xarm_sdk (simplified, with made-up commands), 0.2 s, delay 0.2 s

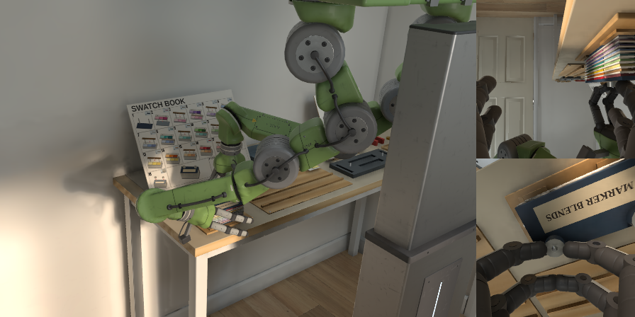R 453 128 50, 7 -2 -100, 31 95 0, 14, tips 19 -15 130, 18 15 131, -18 5 129, -18 -5 129. L 321 214 74, 8 -91 -40, 100 7 3, 126, tips 19 72 146, 18 -72 147, -18 -71 147, -18 71 147. Base. Camera -591 863 711, 74 -55 -39, -58 -82 4
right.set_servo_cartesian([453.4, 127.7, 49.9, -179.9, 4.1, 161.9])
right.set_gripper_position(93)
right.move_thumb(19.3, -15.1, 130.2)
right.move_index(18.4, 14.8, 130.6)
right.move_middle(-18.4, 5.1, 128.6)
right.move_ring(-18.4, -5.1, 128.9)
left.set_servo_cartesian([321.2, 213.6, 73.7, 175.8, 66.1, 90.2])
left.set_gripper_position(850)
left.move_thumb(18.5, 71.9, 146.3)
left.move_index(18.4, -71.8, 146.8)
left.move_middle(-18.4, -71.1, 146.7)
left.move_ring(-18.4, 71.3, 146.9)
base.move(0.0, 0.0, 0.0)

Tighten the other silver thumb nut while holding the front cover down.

right.set_servo_cartesian([449.8, 123.1, 49.1, -179.7, 4.0, 144.7])
right.set_gripper_position(0)
right.move_thumb(18.8, 0.1, 120.7)
right.move_index(18.4, -8.8, 115.0)
right.move_middle(-18.4, -14.7, 114.2)
right.move_ring(-18.4, 14.9, 114.4)
left.set_servo_cartesian([320.1, 212.8, 70.3, 180.0, 66.2, 93.9])
left.set_gripper_position(839)
left.move_thumb(21.4, 67.9, 147.4)
left.move_index(18.4, -71.7, 146.9)
left.move_middle(-18.4, -70.8, 146.8)
left.move_ring(-18.4, 71.2, 147.0)
